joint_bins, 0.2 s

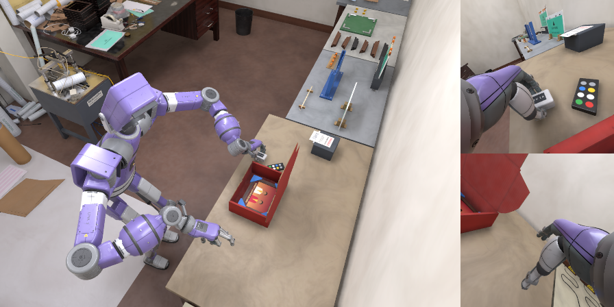R joints 97 76 -77 131 32 -60 64, 517 -257 168, 34 -5 -94, 94 8 33, 96, tips 15 -13 123, 24 105 124, 6 106 125, -10 40 66. L joints 96 46 -95 94 28 -92 135, 584 319 21, 31 10 -94, -26 -95 -19, 39, tips 15 -19 125, 24 -73 125, 6 -73 125, -10 -40 66. Torso joints 439. Base. Camera 676 -709 1269, -15 62 -77, 97 25 1

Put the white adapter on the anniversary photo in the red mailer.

128 128 128 128 128 128 128 255 128 128 128 128 128 128 128 128 128 128 128 128 128 128 128 128 128 128 128 62 129 122 127 128 130 128 128 130 127 128 128 127 128 128 128 128
